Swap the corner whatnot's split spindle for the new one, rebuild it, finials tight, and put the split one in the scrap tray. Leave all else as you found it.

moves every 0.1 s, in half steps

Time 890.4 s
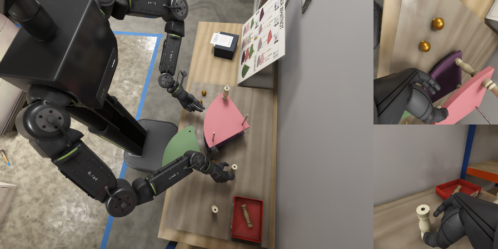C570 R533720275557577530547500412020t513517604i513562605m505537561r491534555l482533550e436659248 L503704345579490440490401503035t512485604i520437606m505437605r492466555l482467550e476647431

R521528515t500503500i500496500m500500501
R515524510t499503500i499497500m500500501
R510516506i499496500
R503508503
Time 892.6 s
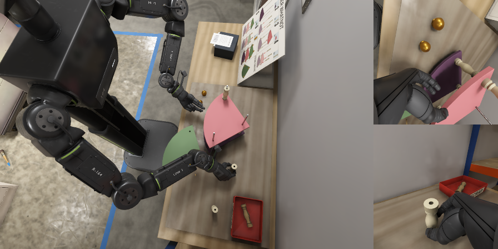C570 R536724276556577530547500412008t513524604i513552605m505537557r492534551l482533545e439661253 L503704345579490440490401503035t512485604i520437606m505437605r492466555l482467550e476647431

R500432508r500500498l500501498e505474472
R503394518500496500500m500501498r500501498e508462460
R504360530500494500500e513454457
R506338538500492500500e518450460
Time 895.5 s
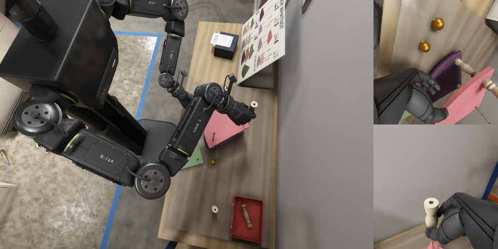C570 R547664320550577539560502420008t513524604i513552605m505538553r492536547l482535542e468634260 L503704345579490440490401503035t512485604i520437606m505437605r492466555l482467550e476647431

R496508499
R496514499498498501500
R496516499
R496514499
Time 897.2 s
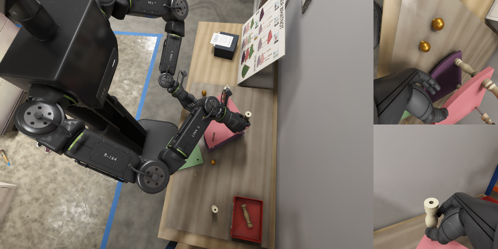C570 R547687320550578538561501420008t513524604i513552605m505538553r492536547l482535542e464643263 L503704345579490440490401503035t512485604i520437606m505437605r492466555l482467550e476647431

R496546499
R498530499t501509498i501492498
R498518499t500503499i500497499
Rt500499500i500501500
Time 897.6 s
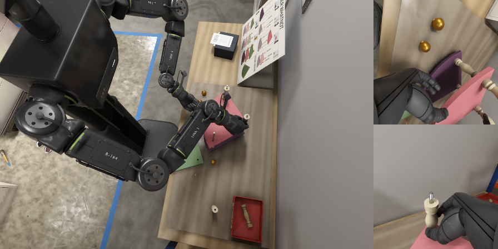C570 R547692320550578538561501420009t513524604i513553605m505538553r492536547l482535542e463646265 L503704345579490440490401503035t512485604i520437606m505437605r492466555l482467550e476647431

Rt500498500i500501500
R498500501t500498500i500502500
Rt500498500i500502500
Rt500495500i500506500m500500501r500499501l500499501
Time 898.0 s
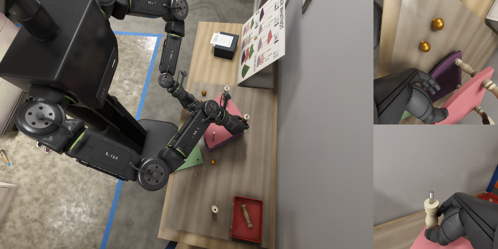C570 R547693320550578538561501420013t513521604i513555605m505538553r492536547l482535542e463646265 L503704345579490440490401503035t512485604i520437606m505437605r492466555l482467550e476647431

Rt500491500i500510500m500499504r500498503l501498502
Ri500509500m500498506r500499505l500499503
Rm500499506r500499504l501498504
Rm500500505l500499505
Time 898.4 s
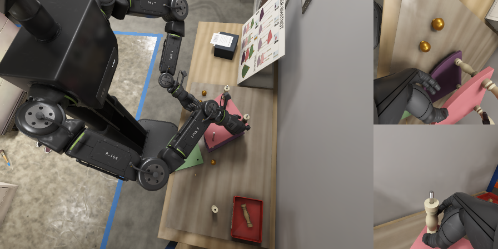C570 R547693320550578538561501420025t513513604i513565605m505536559r492534552l482533546e463646265 L503704345579490440490401503035t512485604i520437606m505437605r492466555l482467550e476647431

Rr500500502
R490488493m500500502r500500502
R479468483e496484472
R466440466m500500501r500500502l500500501e489474447
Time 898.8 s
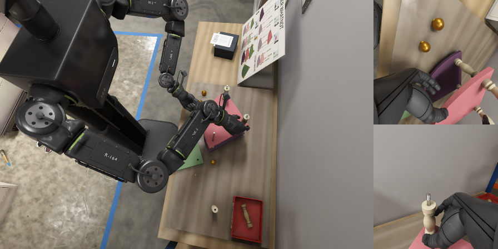C570 R546691320550578538561501420026t513513604i513565605m505536562r492534554l482533549e463646263 L503704346579490440490401503035t512485604i520437606m505437605r492466555l482467550e476647431

R458414445501502498500e481462426
R454394424501504498500e471454411
R453380405503504495500e460444401
R451380391503504495500e446442397
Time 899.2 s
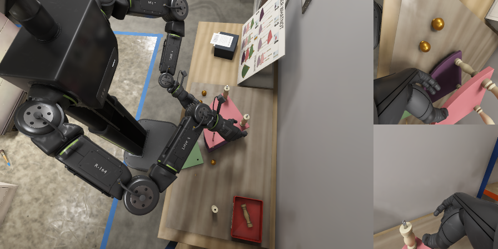C570 R538674307552576538559500419026t513513604i513565605m505537562r492534555l482533550e459639250 L503704345579490440489401503035t512485604i520437606m505437605r492466555l482467550e476647431

R448390382503504495500e433440396
R443412371503504495500e415444397
R440434361503506495500e399444400
R435458350503506495500
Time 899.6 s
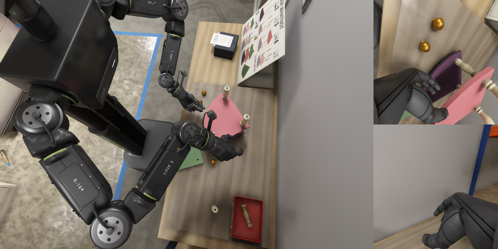C570 R530660287555574538557500418026t513513604i513565605m505537562r492534555l482533550e446630233 L503704345579490440489401503035t512485604i520437606m505437605r492466555l482467550e476647431

R431478343503506495500
R430490339503504495500
R429498337503504495500
R431506345503506495500
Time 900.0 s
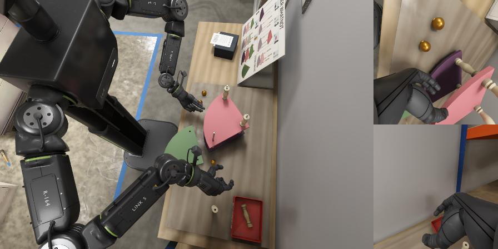C570 R520659261558572538555500416026t513513604i513565605m505537562r492534555l482533550e424622220 L503704345579490440489401503035t512485604i520437606m505437605r492466555l482467550e476647431

R434518354503506495500
R443534371503506495500
R450554389503506495500
R458576410501504496500
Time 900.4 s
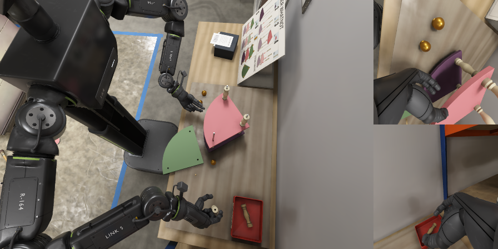C570 R511664240561569538552500415026t513513604i513565605m505537562r492534555l482533550e406614216 L503704345579490440489401503035t512485604i520437606m505437605r492466555l482467550e476647431

R465598429501504496500
R475620449503506495500
R483642468503506495500e525550508
R489658482503506495500
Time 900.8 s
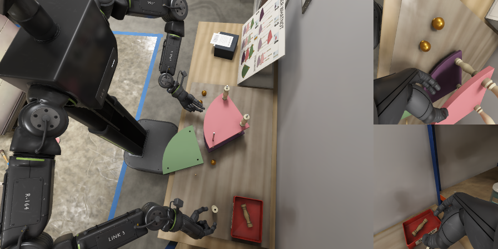C570 R508684231564567537550500413026t513513604i513565605m505537562r492534555l482533550e404617217 L503704345579490440490401503035t512485604i520437606m505437605r492466555l482467550e476647431

R493666496503504495500e536600525
R495660504501504496500e523620537
R495644505501506496500e505630548
R492618502501506498500e493616550
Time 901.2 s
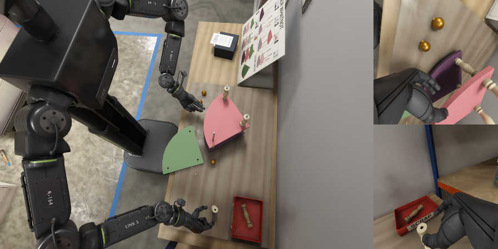C570 R508709231567565537549500413026t513513604i513565605m505537562r492534555l482533550e409634221 L503704345579490440490401503035t512485604i520437606m505437605r492466555l482467550e476647431

R492586500e488592545
R494554500e489562534
R496528501e493534521
hold
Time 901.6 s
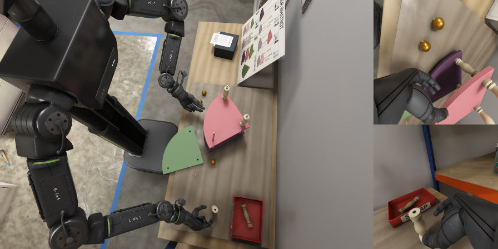C570 R507718230567565536547500412026t513513604i513565605m505537562r492534555l482533550e407646227 L503704345579490440489401503035t512485604i520437606m505437605r492466555l482467550e476647431

hold
hold
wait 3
R499496504
hold
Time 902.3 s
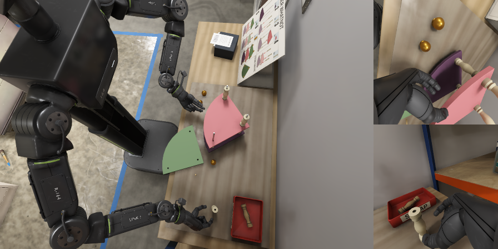C570 R507718230567565536547500412026t513513604i513565605m505537562r492534555l482533550e407647228 L503704345579490440490401503035t512485604i520437606m505437605r492466555l482467550e476647431

hold
hold
hold
R510508507499502498500t500501500i500499500
R520518513t500506500i500495500m500500499e511536526
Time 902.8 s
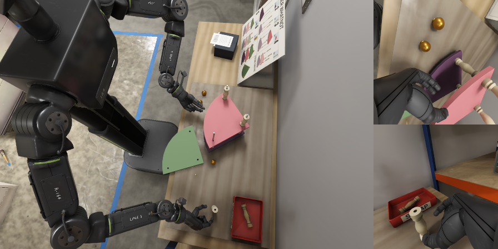C570 R508719231568564536547500411025t513513604i513565605m505537562r492534555l482533550e407647228 L503704345579490440489401503035t512485604i520437606m505437605r492466555l482467550e476647431

R528526517t499502500i499498500m499500500e514550535
R528528517t500503500i500498500e513550538
R523526516t500507499i500493499m500500499r500500499l501500499e514544535
R518520514t500504500i500495500m500500501r500500501l501500500e514534529
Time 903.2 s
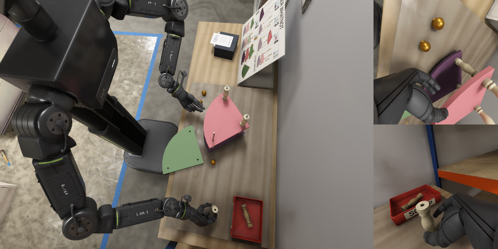C570 R513723233568564535546500411017t513519604i513559605m505536561r492534555l482533550e409654233 L503704345579490440490401503035t512485604i520437606m505437605r492466555l482467550e476647431

R511512509t500504500i500495500
Rt500502500m500500501
Ri500497500
Rt500506499i500493498m500500498r500500498l500501499
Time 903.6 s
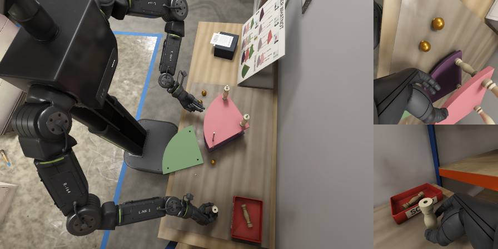C570 R514724234568564535546500411013t513521604i513557605m505536562r492534556l483533550e410657236 L503704345579490440490401503035t512485604i520437606m505437605r492466555l482467550e476647431

Rt500503500i500496500m500501500r499500500l499500500
Ri500496500m500500501
Ri500499500m500500501l500500501
Rt500505499i501494498m500500498r500500498l501500499
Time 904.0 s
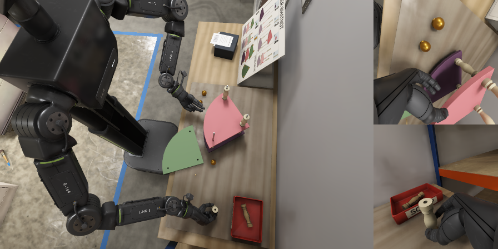C570 R514724234568564535546500411010t513523604i513553605m505536563r491534556l482533550e410657236 L503704345579490440489401503035t512485604i520437606m505437605r492466555l482467550e476647431

Rt501510497i502491496m500500497l501500498
hold
Rt501512497i501491497m500500497r500500498l501500498
Rr500500498l501500498
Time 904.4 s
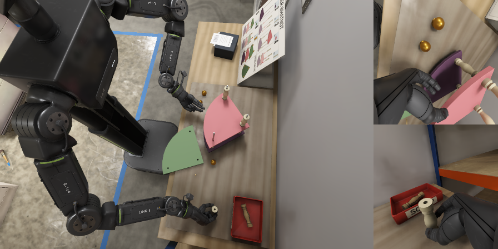C570 R514724234568564535546500411008t513524604i514553604m505537559r491534553l482533548e410657236 L503704345579490440490401503035t512485604i520437606m505437605r492466555l482467550e476647431

Rm500500497r500500498
Rt500510497i501490497m500500497r500500498l500500498
hold
Rm500500498r500500498l500500498
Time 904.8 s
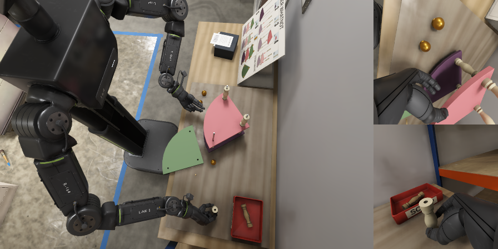C570 R514724234568564535546500411008t513525604i513553604m505537556r492533551l482533546e410657236 L503704345579490440490401503035t512485604i520437606m505437605r492466555l482467550e476647431

R499488502t501509497m500500498r500500498
R499470502e493488490
R500444521500498500500e482480482
R500418550500492500500m500501498r500501498l500501499e478470475
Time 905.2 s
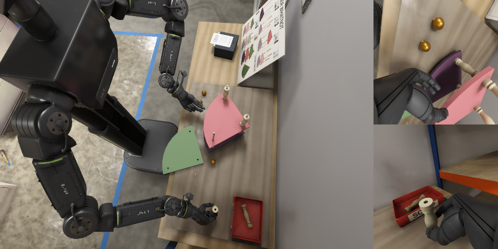C570 R514719235568564535546500411008t513524604i513553604m505537554r492533549l482533544e409655234 L503704345579490440489401503035t512485604i520437606m505437605r492466555l482467550e476647431

R498398582500486500500e482458466
R496384605502482499500e492450463
R495378616502482499500e500450465
R494374620502480499500e508454471
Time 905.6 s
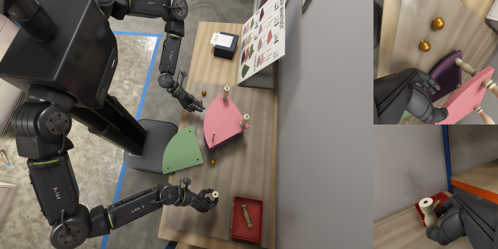C570 R514704249565564540553500415008t513524604i513553604m505538552r492534548l482534543e407648229 L503704345579490440489401503035t512485604i520437606m505437605r492466555l482467550e476647431

R495374622500480500500e516462477
R495372622500480500500e525470485
R495372624500480500500e533480491
R495372622500480500500e543488498
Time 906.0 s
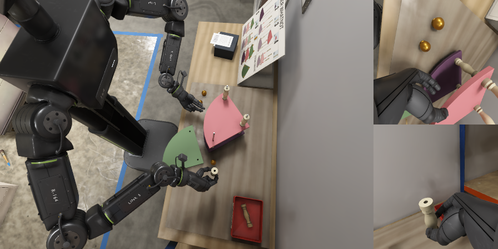C570 R513684268561565546561500421008t513524604i513553604m505538552r492534548l482534543e410643226 L503704345579490440489401503035t512485604i520437606m505437605r492466555l482467550e476647431

R497380623502480499500e554500508
R500392627502480499500
R504416626502482499500
R508446618500484500500
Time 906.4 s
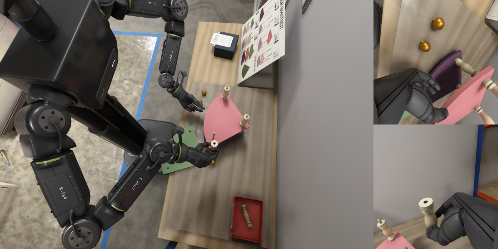C570 R513666290555564553569501428008t513524604i513553604m505538552r492534548l482534543e419644228 L503704345579490440489401503035t512485604i520437606m505437605r492466555l482467550e476647431

R512472601500486500500
R509488576500490500500
R506496550
hold
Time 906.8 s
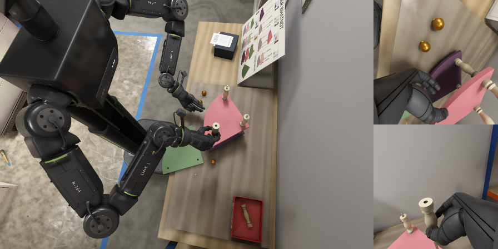C570 R514663302552565556573501432008t513524604i513553604m505538552r492534548l482534543e428651235 L503704345579490440490401503035t512485604i520437606m505437605r492466555l482467550e476647431

R499498511500498500500
hold
hold
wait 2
Rt502510498r500501499l500501499
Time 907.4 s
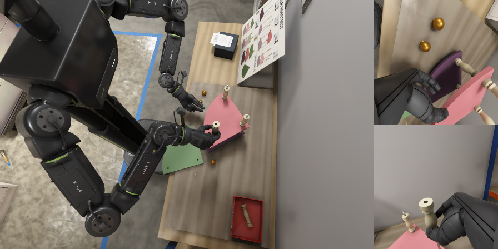C570 R514663303551565556574501432008t513524604i513553604m505538552r492534548l482534543e429651236 L503704345579490440490401503035t512485604i520437606m505437605r492466555l482467550e476647431

R498500499
hold
hold
hold
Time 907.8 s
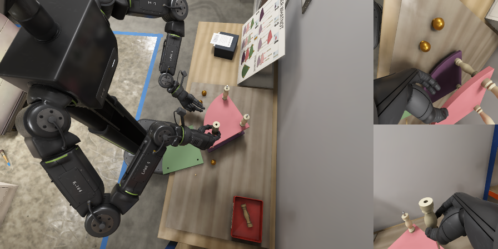C570 R514664303551565556574501432008t514524604i513553604m505538552r492535547l482535542e429651236 L503704345579490440490401503035t512485604i520437606m505437605r492466555l482467550e476647431

hold
R496504501e499496496
R494508502499498498500
R494512502
R496516501
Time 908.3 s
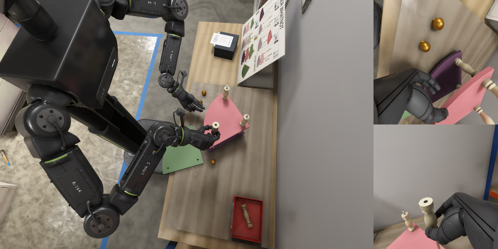C570 R514665303551565557574500433008t514524604i513553604m505538552r492535547l482535542e428651235 L503704345579490440490401503035t512485604i520437606m505437605r492466555l482467550e476647431

R498516501
R498514501
R498510501
hold
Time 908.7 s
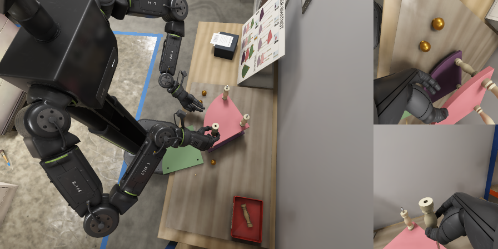C570 R514667303551564557574500433008t514524604i513553604m505538552r492535547l482535542e427652236 L503704345579490440490401503035t512485604i520437606m505437605r492466555l482467550e476647431

hold
hold
Rt500511497i502490498r500501500
hold
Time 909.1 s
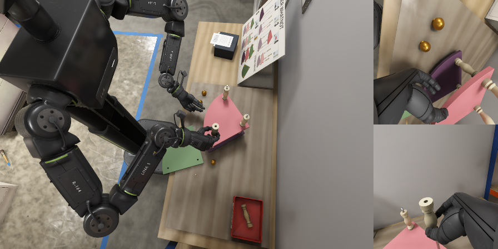C570 R514668303551564557574500433008t514524604i513553605m505538552r492535547l482535542e427652236 L503704345579490440490401503035t512485604i520437606m505437605r492466555l482467550e476647431

R496510501
R496530501
R496552501
R498568501
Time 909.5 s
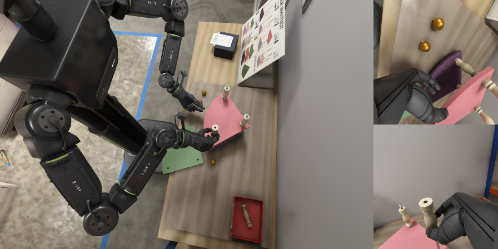C570 R514671303551564557574500433008t513525604i514553605m505538552r492536547l482535542e426653236 L503704345579490440490401503035t512485604i520437606m505437605r492466555l482467550e476647431

R498578501e483522513
R498582501e485522513
R496580501498500501500
R496570499
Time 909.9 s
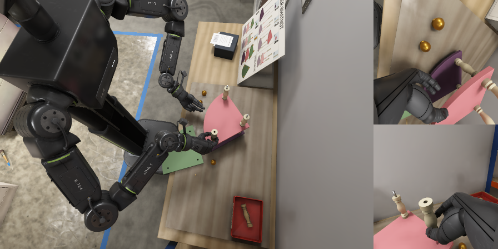C570 R514686303551565557574500433008t513525604i514553605m505538552r492536547l482535542e423657238 L503704345579490440490401503035t512485604i520437606m505437605r492466555l482467550e476647431

R496554501
R498538501
R498524501t501505499i500495499
Rt501500500i500499500
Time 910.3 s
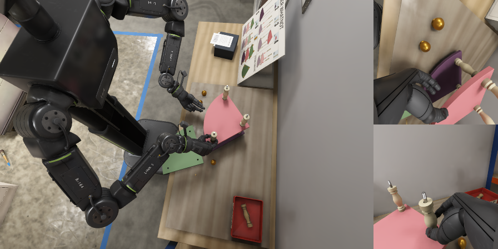C570 R514692303551565556574500433008t513525604i514553606m505538552r492536547l482535542e421659240 L503704345579490440490401503035t512485604i520437606m505437605r492466555l482467550e476647431

R498506501t500499500i500501500
Rt500498500i501501500
Rt499498500i500502500
Rt500497500i500503500
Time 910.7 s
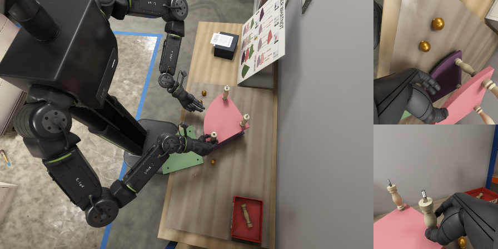C570 R514693303551565556574500433012t513522604i514555606m505538552r492536547l482535542e421660241 L503704345579490440490401503035t512485604i520437606m505437605r492466555l482467550e476647431

Rt500492500i500509500m500499504r500500502l500499503
Rt500491500i499510499m500498506r500499503
Rm500499507r500498506l501498505
Ri499504500m500500505l500499503
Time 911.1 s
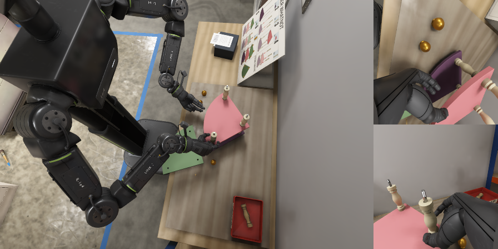C570 R514693303551565556574500433023t513514604i513564605m505536558r492535550l482534546e421660241 L503704345579490440490401503035t512485604i520437606m505437605r492466555l482467550e476647431

R495496497m500501504r500500503
R486484487m500500503r500500503l500500501
R477472477l501500503
R472466473
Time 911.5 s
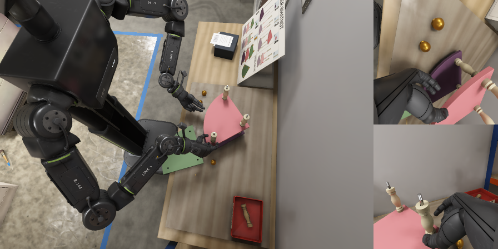C570 R512690301551565556574500433026t512513604i513566606m505536562r492534555l482533549e420658239 L503704345579490440490401503035t512485604i520437606m505437605r492466555l482467550e476647431

R473468477l500500501
R481478485l500500501
hold
hold
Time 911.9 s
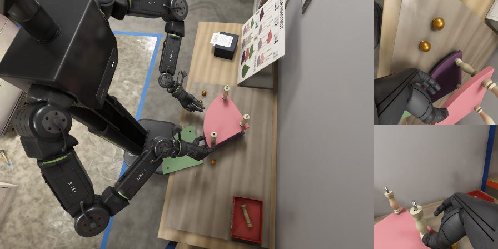C570 R509687298551565556574500433026t512513604i513566606m505536562r492534555l482533550e417655235 L503704345579490440489401503035t512485604i520437606m505437605r492466555l482467550e476647431

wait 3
Rt500499501i500501500m500500501
Rt500495501i501507501m499501510
Rt500486501i504515501m499510528
Rt500481499i506518500m499535540
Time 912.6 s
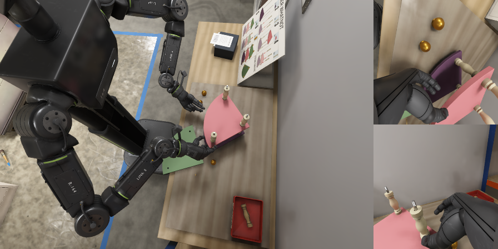C570 R509687298551565556574500433031t512510605i513570606m505536568r492534555l482533550e417655235 L503704345579490440490401503035t512485604i520437606m505437605r492466555l482467550e476647431

Rt500482498i506516497m500547533
Rm501541517
Rm501526502
hold
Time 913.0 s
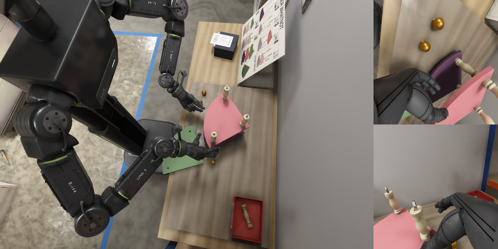C570 R509687298551565556574500433081t512490603i519585605m505584606r492534555l482533550e417655235 L503704345579490440490401503035t512485604i520437606m505437605r492466555l482467550e476647431

hold
Rm500502500
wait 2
R481506499481490499500t500509501i501496500m500493500e501486489 L497502503487488512500t500504500i500497499m500496500
R462516498458476499500t500511501i501491500m500488500 L495506505472474527500
